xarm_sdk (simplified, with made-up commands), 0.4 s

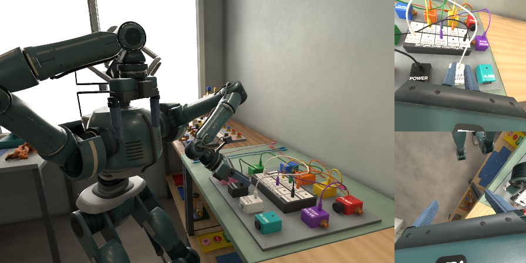R 300 -189 367, 0 0 -100, 0 100 0, 110. L 452 132 120, 67 46 -58, 59 -81 3, 19. Base. Camera 750 -601 519, -54 80 -27, 83 55 -3
right.set_servo_cartesian([299.8, -189.4, 367.1, 179.9, 0.0, 180.0])
right.set_gripper_position(850)
left.set_servo_cartesian([452.2, 132.4, 120.3, 176.6, -54.2, 39.0])
left.set_gripper_position(148)
base.move(0.0, 0.0, 0.0)

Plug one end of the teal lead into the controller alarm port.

right.set_servo_cartesian([299.6, -189.4, 367.1, 179.9, 0.0, 180.0])
left.set_servo_cartesian([447.1, 169.6, 232.0, 150.5, -46.4, 74.2])
base.move(-0.2, 0.0, 0.0)
